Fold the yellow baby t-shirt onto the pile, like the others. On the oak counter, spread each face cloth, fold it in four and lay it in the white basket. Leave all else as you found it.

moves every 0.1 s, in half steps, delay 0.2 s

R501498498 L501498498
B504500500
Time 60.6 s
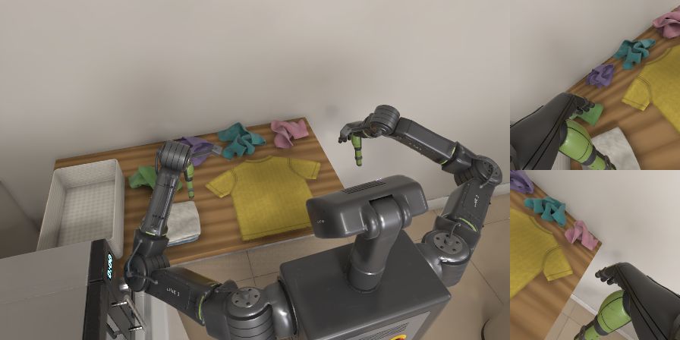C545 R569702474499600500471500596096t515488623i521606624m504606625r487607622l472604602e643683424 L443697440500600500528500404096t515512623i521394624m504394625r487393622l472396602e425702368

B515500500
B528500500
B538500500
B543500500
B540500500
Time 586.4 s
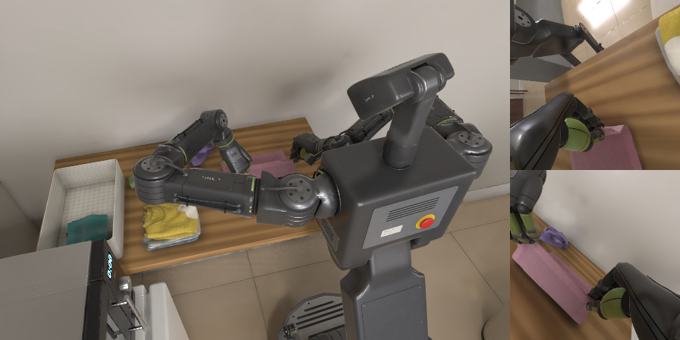C545 R525715479468592523449463578000t514539626i521552626m503549625r488547621l473548609e613664494 L475716464496589546439462569000t516461625i523448626m505451626r487452622l472451609e438649393

R516528470e484528492 L514526466502498501500
R515530467503502502500e481530493 L514528466503498502500
R515528467e483536490 L514526466
R515528467503500502500e491546488 L513526463
R515528467503500502500e501560484 L515526464502500501500
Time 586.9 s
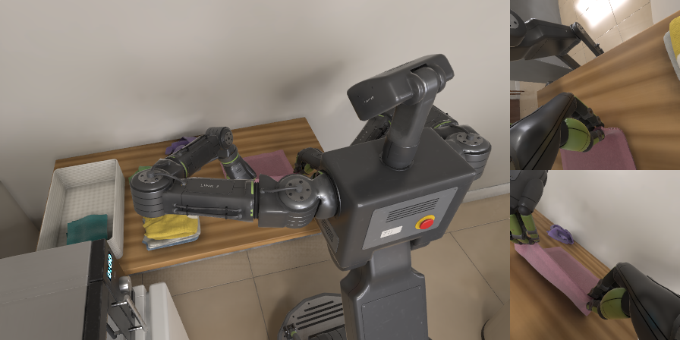C545 R527723470467591525450460577000t514539626i521552626m503549625r488547621l473548609e608671492 L478724455495588547440460569000t516461625i523448626m505451626r487452622l472451609e437653387

R515526467503500502500e503562480 L515526464
R516526466e505562477 L515524464502498501500
R515526464503500502500e507564474 L513522463
R515522467e508560472 L514520466
R513512480 L511510478
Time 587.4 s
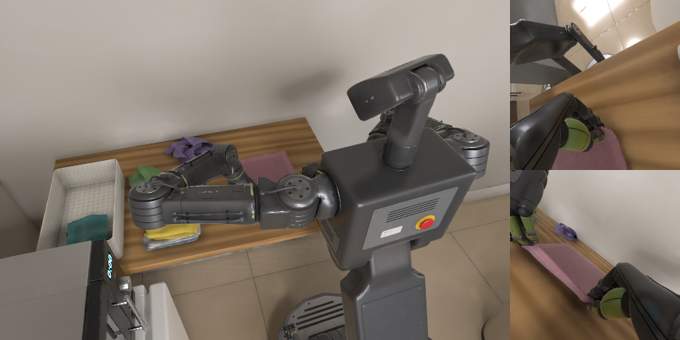C545 R530731461465590527450458576000t514539626i521552626m503549625r488547621l473548609e608686488 L481732446494587548440458569000t516461625i523448626m505451626r487452622l472451609e437656381

R507504493 L506502490
hold
R503500502
hold
R504500500
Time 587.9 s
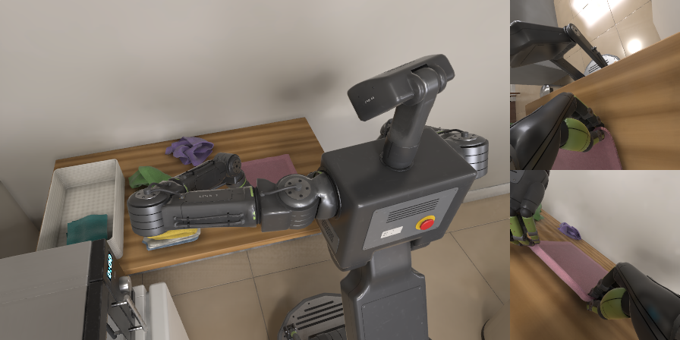C545 R532734457464589528450456575000t514539626i521552626m503549625r488547621l473548609e609694484 L483735441494587548440458568000t516461625i523448626m505451626r487452622l472451609e437657378

R508502495e503510495 L504498493
R507502493e506518490 L506500490
R506502494 L505500491
hold
hold
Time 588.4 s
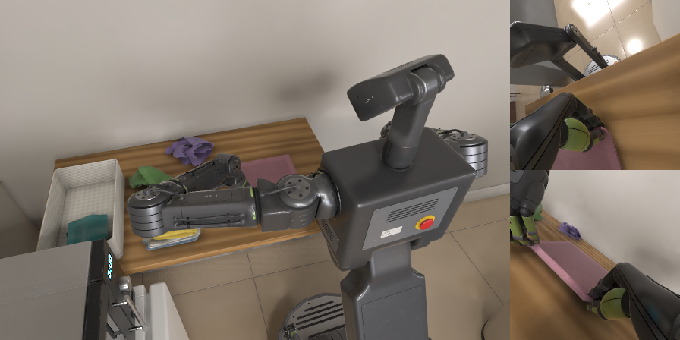C545 R532734456464589528450456575000t514539626i521552626m503550625r488547621l473548609e610696483 L483735441494587548440458568000t516461625i523448626m505451626r487452622l472451609e437657377

hold
R507498497498498499500t503521492i499490496m501497498r499503501l499503500 L503496495501498498500t501481493i497510496m500504497r500498500l499498500
R509498494497494498500t502504497i500504500m501509500r500509501l497514502e517506499 L504494490499498497500t500497497i499494500m499491499r500492500l498489501
R509498494497492498500t501484499i500519501m500522501r499526502l498526501e524508499 L504494490t499516500i499482501m499478500r499475501l498477501
R509496494497492498500t501477499i500523500m501525501r500525500l501526499e523504500 L505494491498498499500t500523500i500477499m500476500r499473500l500476500
R509494494497492498500t501477500i500522498m501517500r501516499e517498503 L506494490498500496500t500523500i500481498m501484499r501480499
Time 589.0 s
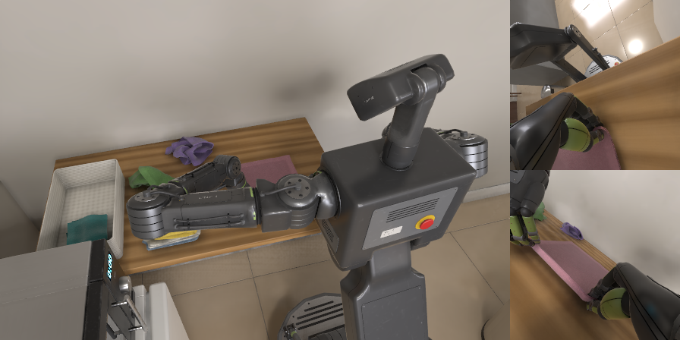C545 R532734455464590526448458574000t514538625i521552626m503552625r487550622l471553610e611697483 L483735439495588548440459569000t515461624i521446626m504448626r487449622l471447610e437657376

R507496493495492497500t500488499i500512498m501509499r501509499l502508499 L506494490498500496500t500511500i500483498m500490499l501490499
R507498493496494495500t500493500 L504496490498500496500i500487499l502495499
R507498493498494496500t500495500i500501500 L505496489497498498500i500489500
R505496491497494498500t500495500 L505498489497498498500l501499500
R507496493497494498500 L505498489498500496500
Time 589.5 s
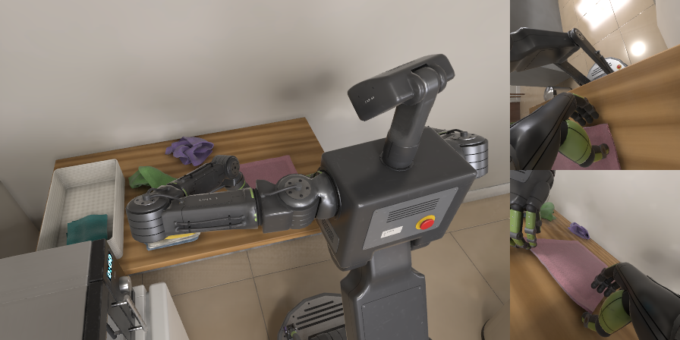C545 R534734453466592520442462572045t515518624i521578625m504577625r488577622l473580609e615697484 L483734437497589546439462569047t515484624i521422624m504423625r488422621l472421610e437657374

R507496493497494498500t500498500 L505496489496500495500i500496501
R507496493497496498500t500502500 L505496489495500497500
R506494494497498498500 L502496492497500498500i500500501
R506492494497498498500 L502494492496500495500i500502501
R509492494496498495500 L501492491496500495500i500505501
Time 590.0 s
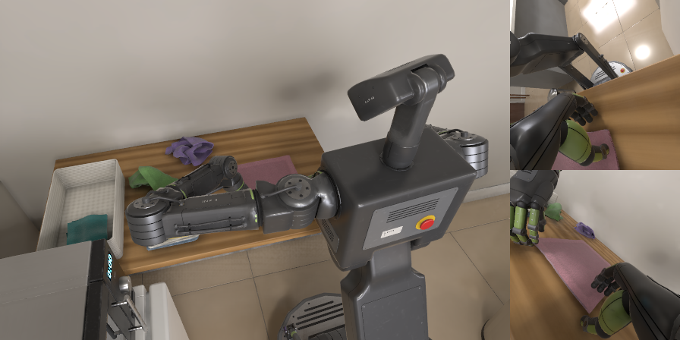C545 R535733451467593516437466570050t515513624i521578625m504578625r488578622l473580609e617695485 L483734435499590543438466570050t515484625i521416625m504422625r488421621l473420609e438657372

R508494495496498495500 L500492493497500498500i500505500
R505496496 L503494495498500499500
Li500502500
hold
hold
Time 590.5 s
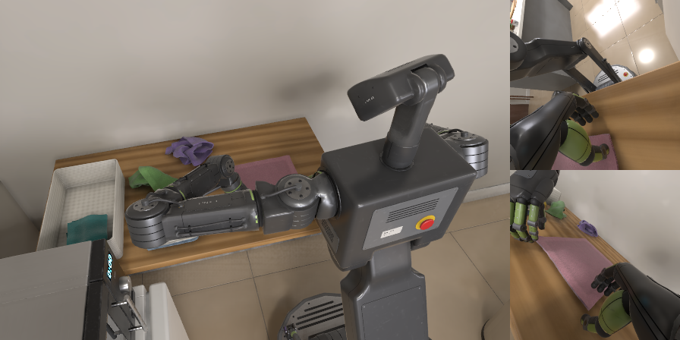C545 R537732450470595512435470570048t515515624i521578625m504578625r488578622l473580609e618694485 L483732433502592539437471572048t515484625i521421626m504422625r488421621l473420609e438658371

hold
hold
R500498500
hold
L503498499
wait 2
R503490499498500499500 L500474504495500497500
R503482499497502498500 L495452509491498492500
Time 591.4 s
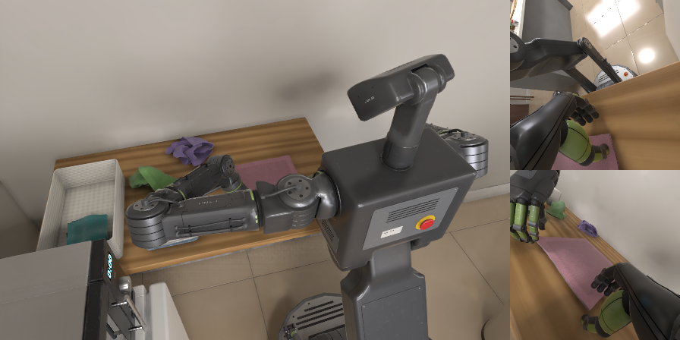C545 R536732450470595512435470570048t515515624i521578625m504578625r488578622l473580609e617694485 L483732433502592540437471572047t515484625i521422626m504422625r488421621l473420609e438658371

R502480501497504498500 L495454511489494491500
R502482501497502498500e490486505 L497470512489488491500
R502482504498502496500 L499480513491480495500
R502482504498504496500 L499484513492476498500
R502484504495504497500 L501486514490474496500
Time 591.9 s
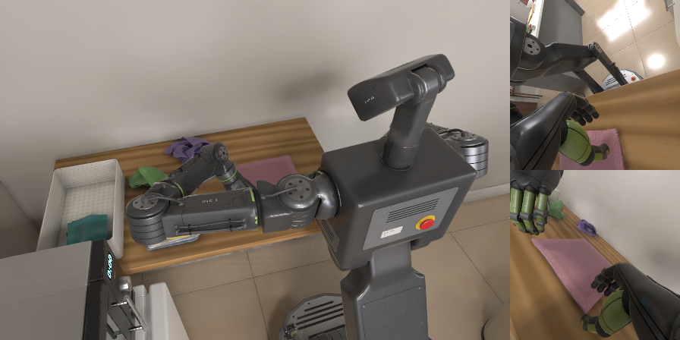C545 R536728450472595510435473572048t515515624i521578625m504578625r488578622l473580609e616692486 L482724435507594532432481570047t515484625i521422626m504422625r488421621l473420609e438656373

R501484503495502497500 L499488516491472495500
R500486504497502498500 L499490516493472496500
R500488504498504499500 L501490517492472498500
R500490507498506499500 L501490517492472498500
R499490509498506499500 L501492517491472495500
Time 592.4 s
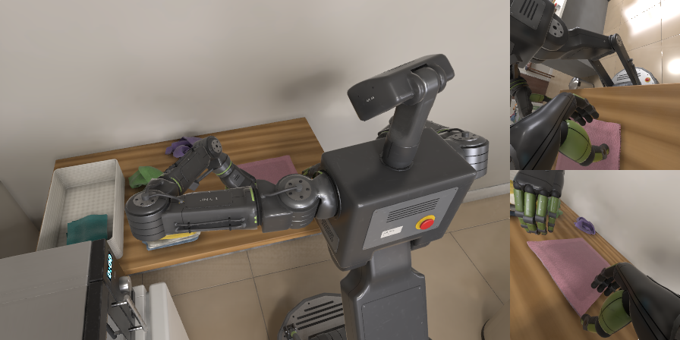C545 R536725451475597507437478574048t515515624i521578625m504578625r488578622l473580609e615690487 L481721439503597526415489552047t515484625i521422626m504422625r488421621l473420609e437656375

R498490508498506499500 L501492517491472495500
R496490510498506499500 L501492517492474498500e501490510
R497490512498506499500 L498494518492474498500
R499492513498506499500 L498494518492472498500
R499492513498506499500 L499496516492472498500
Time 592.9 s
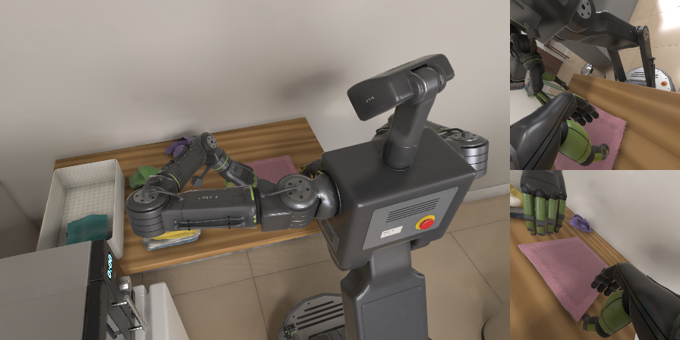C545 R535722454477597506441481578048t515515624i521578625m504578625r488578622l473580609e614689487 L481720444501598518404496529047t515484625i521422626m504422625r488421621l473420609e437655377

R496492514498506499500 L499494516493472496500
R495492516498508499500 L502494515493472496500
R496494514498508499500 L501496514495472497500
R496494514498506499500 L499496516497472498500
R496494514498506499500e495490504 L501494514498472499500
